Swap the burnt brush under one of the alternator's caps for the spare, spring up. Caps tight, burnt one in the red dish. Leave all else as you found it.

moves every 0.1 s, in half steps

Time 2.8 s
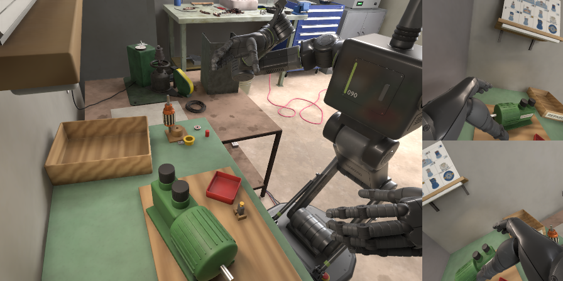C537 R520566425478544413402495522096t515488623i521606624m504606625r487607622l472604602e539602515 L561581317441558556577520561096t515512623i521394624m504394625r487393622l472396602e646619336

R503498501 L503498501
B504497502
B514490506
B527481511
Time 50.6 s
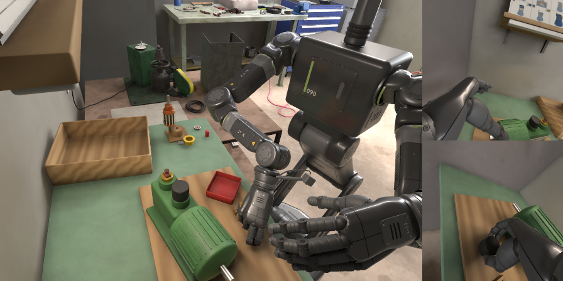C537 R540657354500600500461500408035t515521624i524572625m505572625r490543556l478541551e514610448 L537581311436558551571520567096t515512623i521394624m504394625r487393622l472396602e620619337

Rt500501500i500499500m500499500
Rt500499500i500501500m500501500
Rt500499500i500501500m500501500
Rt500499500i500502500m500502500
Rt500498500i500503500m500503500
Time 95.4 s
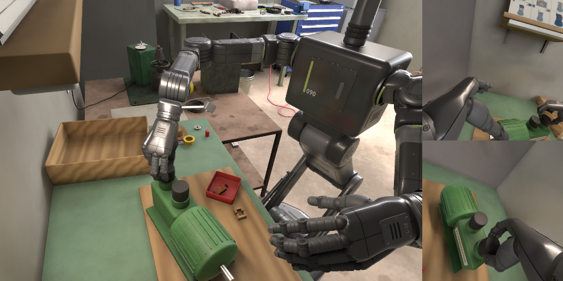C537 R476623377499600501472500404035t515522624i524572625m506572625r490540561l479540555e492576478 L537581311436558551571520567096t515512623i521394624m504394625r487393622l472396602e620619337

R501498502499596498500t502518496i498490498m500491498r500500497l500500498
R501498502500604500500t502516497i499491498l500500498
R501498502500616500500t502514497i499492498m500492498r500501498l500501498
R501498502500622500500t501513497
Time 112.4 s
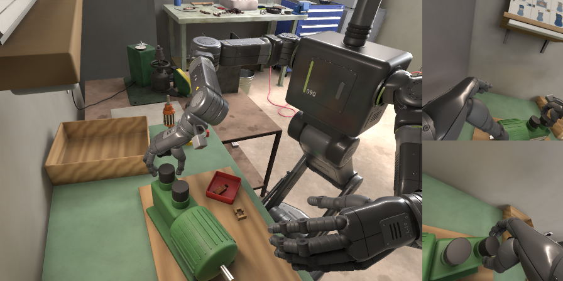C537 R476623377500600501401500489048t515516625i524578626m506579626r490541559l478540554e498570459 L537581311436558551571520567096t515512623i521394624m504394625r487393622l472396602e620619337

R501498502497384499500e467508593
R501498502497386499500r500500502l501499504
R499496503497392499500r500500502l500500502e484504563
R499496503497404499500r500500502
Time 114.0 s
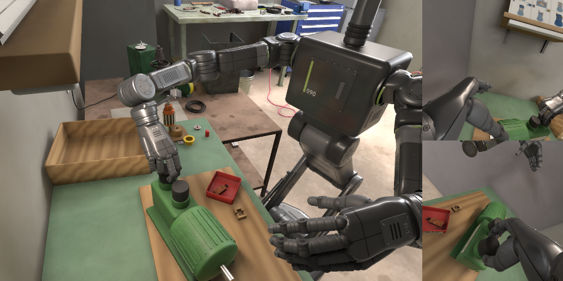C537 R476623377501600500560499420039t516519625i524572626m507573626r490541565l478539560e497581460 L537581311436558551571520567096t515512623i521394624m504394625r487393622l472396602e621619337

Rt503533489i498484496m499486494
Rt502530491i498485497m500487496r500500497l501500497
R503496501501502502500t502528492m500486496r500500497l501500497
R503496501501512502500t501526492m500487496
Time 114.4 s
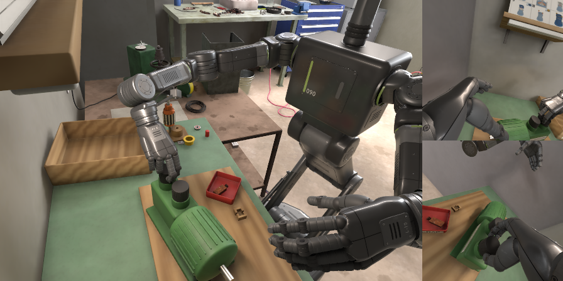C537 R476623377500600500560500420035t516522624i524571625m506572625r490541561l479539556e497581460 L537581311436558551571520567096t515512623i521394624m504394625r487393622l472396602e621619337

R501496502500524500500t501523494i499488497m500489497r500500497l500500498
R499498503500550500500t501520495i499490498m500491498l500500498
R499498503500572500500t501517496i499491498m500493498r500501497l500500498
R499498503498588501500t501515497i499493498l500501498
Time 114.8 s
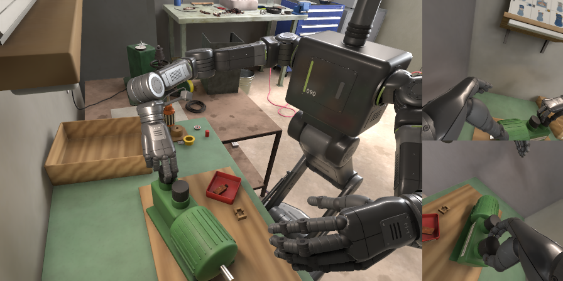C537 R476623377500600501539501408036t515521624i524571625m506572625r491540558l479539553e494582470 L537581311436558551571520567096t515512623i521394624m504394625r487393622l472396602e621619337

R499498503498590501500t500514497m500494498
R501498502500592500500r499501499e490470534
R501498502500590500500t501517497i498491499m500492498l500501499
R501498502500590500500t501519495i498490498m500491497r499501499
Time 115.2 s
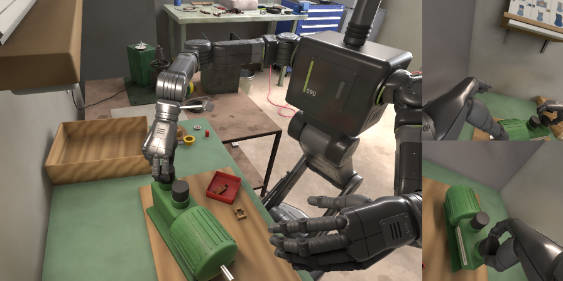C537 R476623377500600500471500404036t515521624i524571625m506572625r490542556l479541552e492577478 L537581311436558551571520567096t515512623i521394624m504394625r487393622l472396602e621619337

R501498502500590500500t501520495r500501499l500501499
R501498502500592500500t501519496
R500498504500592500500r500501500
R500498504500590500500e516490439
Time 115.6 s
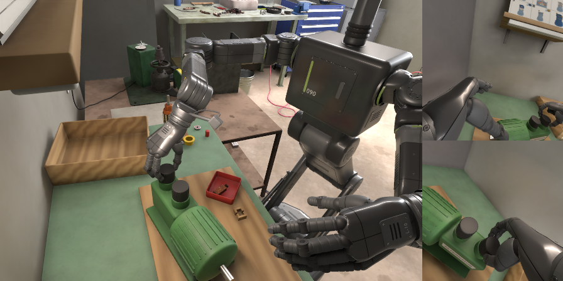C537 R476623377500600500420500440036t515521624i524571625m506572625r490543556l478542551e493575471 L537581311436558551571520567096t515512623i521394624m504394625r487393622l472396602e621619337

R500498504500590500500
R500498504500592500500
R500498504500590500500e534498419
R502498504500590500500t502518496i499491498m500492498
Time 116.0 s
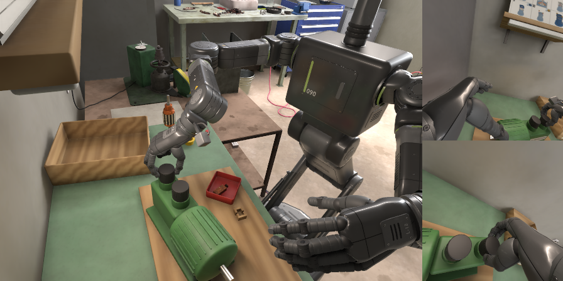C537 R476623376500600500400500498036t514521624i524571625m506572625r490543556l478542551e498574457 L537581311436558551571520567096t515512623i521394624m504394625r487393622l472396602e621619337

R502498504500592500500
R502498504500590500500
R502498506500586500500t505517496
R503498507502562499500t509516496
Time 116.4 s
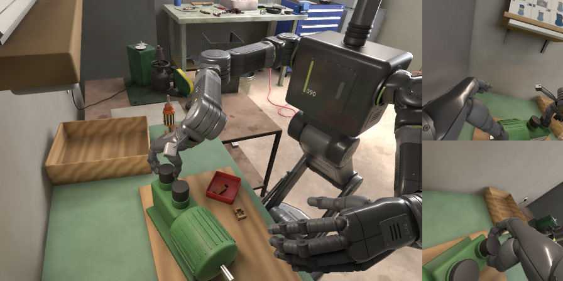C537 R476623376500600499417500556035t507522624i526570625m508574625r490543556l478542551e508576441 L537581311436558551571520567096t515512623i521394624m504394625r487393622l472396602e621619337

R502496506500478500500t515515497i497493499m498489497
Rt518515498
hold
Rt513517497i497492498m499491497
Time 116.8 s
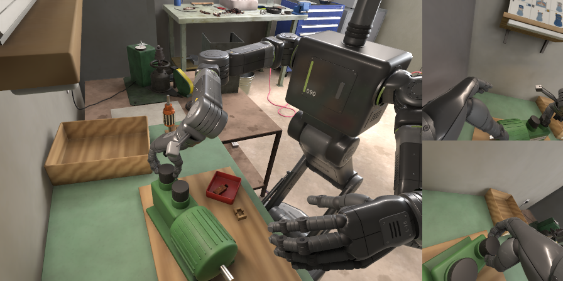C537 R476623376500600499411500546036t512521624i525571626m507573625r490543556l478542551e506576444 L537580312436558551571520567096t515512623i521394624m504394625r487393622l472396602e621619337

R501498502
R503498501500500500500
hold
hold
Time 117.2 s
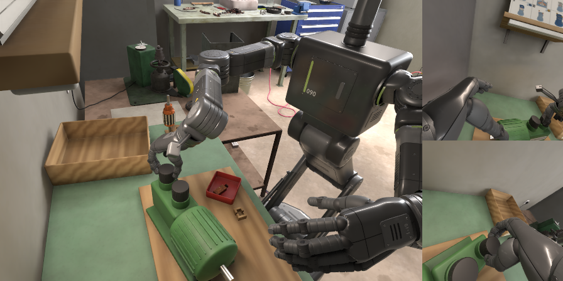C537 R476623376499600499411500546036t512521624i525571625m507574625r490543556l478542551e506576444 L537581311436558551571520567096t515512623i521394624m504394625r487393622l472396602e621619337

hold
R501498502500500500500
hold
hold
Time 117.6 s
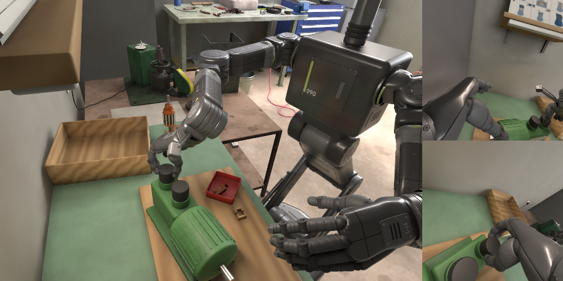C537 R476623376499600500410500544036t512521624i524571625m507574625r490543556l478542551e506576444 L537581311436558551571520567096t515512623i521394624m504394625r487393622l472396602e621619337

hold
Rt509513498i498493499m499492498
Rt504505499i499497499m499497499
Rt500499500i500501500m500501500
R502498504i500501500
Rt501498500i500502500m500502500
Rt502498500i500502500m500502500
Rt502495500i500506500m500505500r500500501l500500501
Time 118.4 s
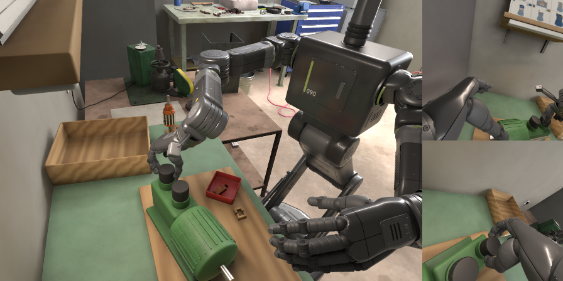C537 R476623376499600499411500545042t511519624i525574625m507577625r490543556l478542551e506576444 L537581311436558551571520567096t515512623i521394624m504394625r487393622l472396602e621619337

Rt502492500i499510500m500507500r500497503l500499504
Rt502494500i499507500m500504500r500498506l500499503
Rt502497500r500500504l501498505
R501496502r500500503l500500503
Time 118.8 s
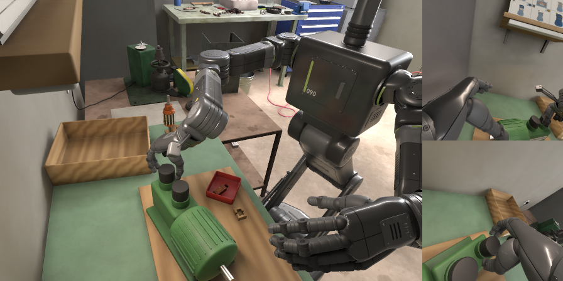C537 R476623376499600499411500545055t514512624i524582625m507582625r490541561l478540556e506576444 L537581311436558551571520567096t515512623i521394624m504394625r487393622l472396602e621619337

R502480504500504500500r500500502l500500503
R500462504r500500502
R500444506r500500502
R501438508498498501500t500498500i500502500m499502500r500500502l501500501e496460506
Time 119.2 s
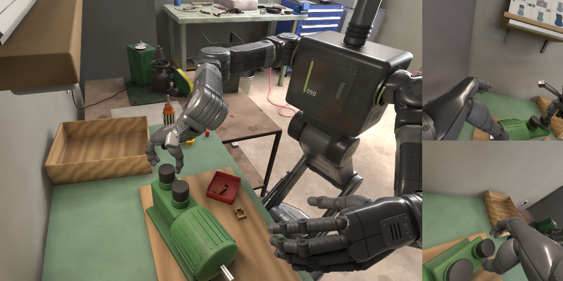C537 R476617376500600500412500547056t515512624i524582625m507582625r490541564l478540558e506573444 L537581311436558551571520567096t515512623i521394624m504394625r487393622l472396602e621619337

R507436517494492507500t500492500i500508500m499508500e483450528
R511444528491484515500t500492500i500508500m500508500r500500502e471450551
R516458539489478520500r500499501l500499501e463458569
R516474545487476521500r500499501e465464573
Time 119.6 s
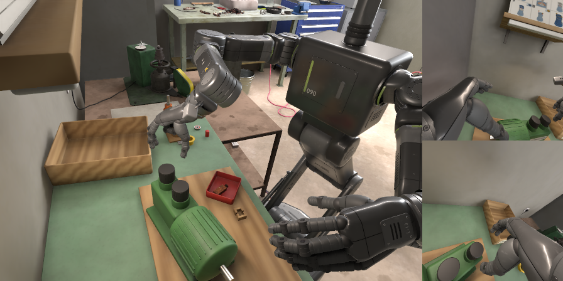C537 R478606381489599492407493537071t514504624i524590626m506590625r490540566l479539559e501564453 L537581311436558551571520567096t515512623i521394624m504394625r487393622l472396602e621619338

R519480546487476521500m500501500e469472577
R520478544486476523500
R520486544488474522500
R517482543488474522500
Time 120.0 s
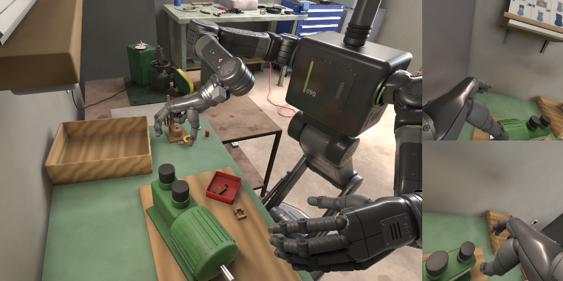C537 R481603388477596482404482523072t514503624i524590626m506591625r490540566l478539559e496560468 L537581311436558551571520567096t515512623i521394624m504394625r487393622l472396602e620619337

R517482543487476521500
R518484544485476521500
R517486541487476521500
R513486538489480520500e493498557
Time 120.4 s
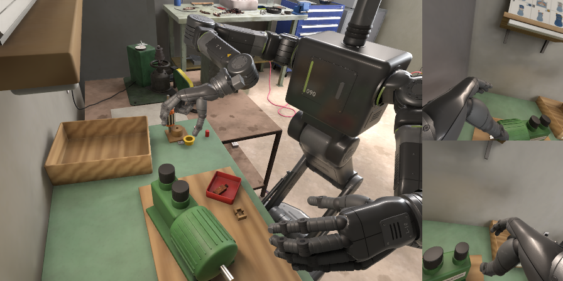C537 R484599397467588467406467507072t514503624i524590626m506591625r490540566l478539559e493560481 L537581311436558551571520567096t515512623i521394624m504394625r487393622l472396602e620619337

R510490524492488512500e497494536
R505494511497494503500
hold
hold
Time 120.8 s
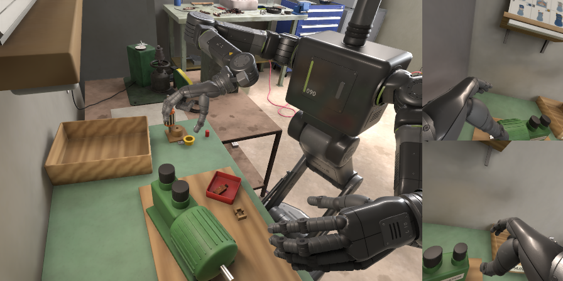C537 R485598399465586463407464504072t514503624i524590626m506591625r490540566l478539559e492559487 L537581311436558551571520567096t515512623i521394624m504394625r487393622l472396602e620619337

hold
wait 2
R502500504
hold
hold
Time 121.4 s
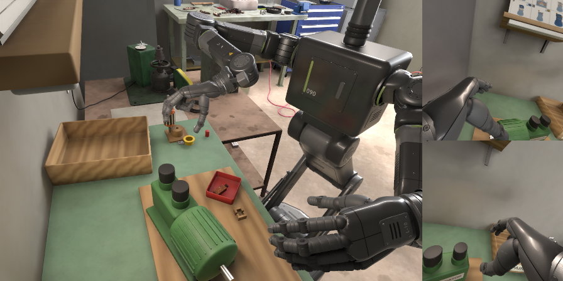C537 R485599399465586463407464504072t514503624i524590626m506591625r490540566l478539559e492559486 L537581311436558551571520567096t515512623i521394624m504394625r487393622l472396602e620619337

hold
hold
hold
hold
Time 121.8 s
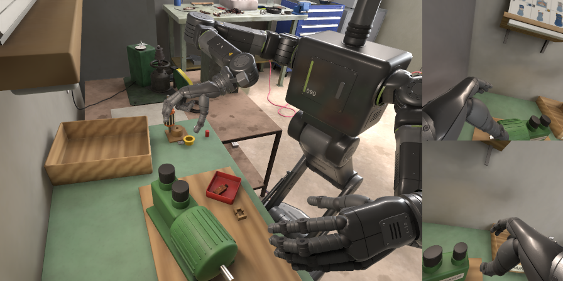C537 R485599399465586464407465504072t514503624i524590626m506591625r490540566l478539559e492559486 L537581311436558551571520567096t515512623i521394624m504394625r487393622l472396602e620619337

hold
hold
hold
hold
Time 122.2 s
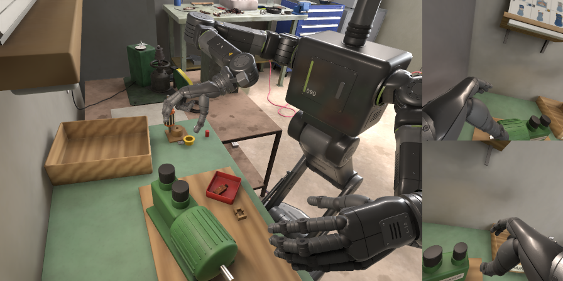C537 R485599399465586464407465504072t514503624i524590626m506591625r490540566l478539559e492559486 L537581311436558551571520567096t515512623i521394624m504394625r487393622l472396602e620619337

done
